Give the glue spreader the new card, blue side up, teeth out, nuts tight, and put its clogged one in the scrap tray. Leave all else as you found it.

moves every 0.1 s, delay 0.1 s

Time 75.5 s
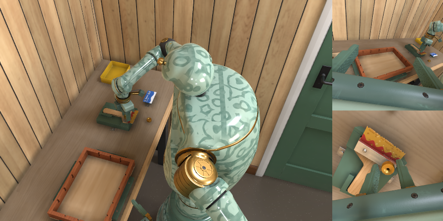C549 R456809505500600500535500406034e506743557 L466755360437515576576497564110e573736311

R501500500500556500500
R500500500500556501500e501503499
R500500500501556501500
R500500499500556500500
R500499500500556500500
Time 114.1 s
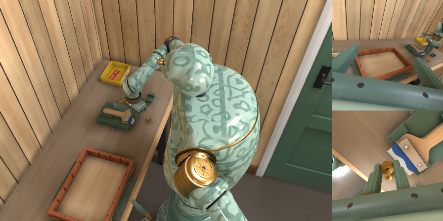C549 R463805503500600500422500562024e510743558 L466755360437515576576497564110e573736311

R475500509500484500500
R483503506500490500500
R490505504
R496504501
R499501501500500501500
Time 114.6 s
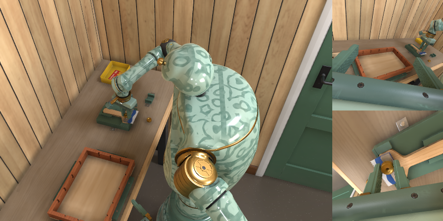C549 R456807505500600500415500552024e507745556 L466755360437515576576497564110e573736311

R500500500
hold
R500500500
R500502500
R500504500
R501506500
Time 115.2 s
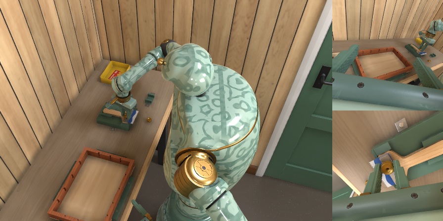C549 R456808505500600500415500552024e507745556 L466755360437515576576497564110e573736311

R500505500
R500503500
hold
hold
R500501500500523500500
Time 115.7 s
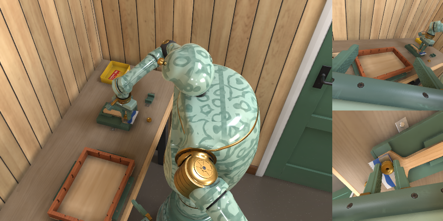C549 R456809505500600500417500555024e507745556 L466755360437515576576497564110e573736311

R500501500500546500500
R500501500500555500500
R500501500500556500500
R500501500500557500500
R500501500500557500500
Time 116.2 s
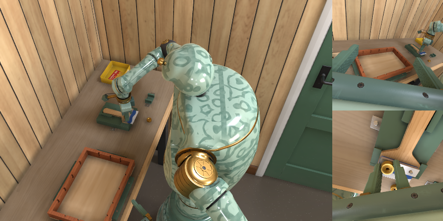C549 R456809505500600500493500600024e507745556 L466755360437515576576497564110e573736311

R500501500500557500500
R500501500500556500500e501503499
R500501500501556500500
R500501500501556500500
R500501501500557500500
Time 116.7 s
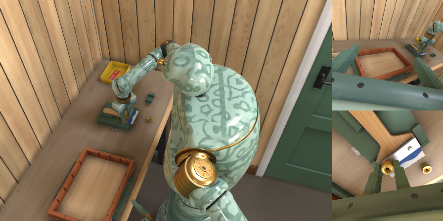C549 R456809505500600500583500556024e507745556 L466755360437515576576497564110e573736311

R500501501500556500500
R500501501501556500500
R500501500501556500500
R500501500500556500500
R500501500500556500500
